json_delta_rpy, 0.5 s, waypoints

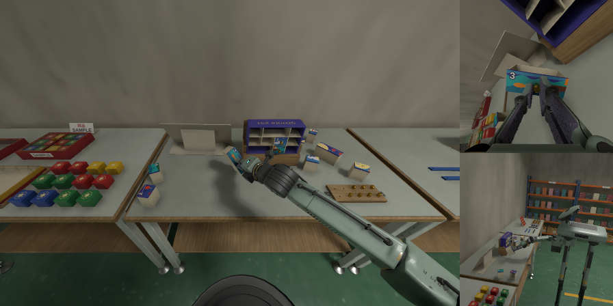R 710 66 130, 71 53 -46, 0 -66 -75, 11. Base. Head 11 39. Camera 240 17 559, 76 15 -63, 20 -98 0

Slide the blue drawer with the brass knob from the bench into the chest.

{"arm": {"position": {"x": 12.4, "y": -65.5, "z": -16.4}, "rotation": {"roll": -29.3, "pitch": -31.7, "yaw": 7.7}, "grip": 0.00}, "base": {"forward": 0.0, "left": -0.3, "turn_left": 0.0}, "head": {"pan": -0.5, "tilt": 0.1}}
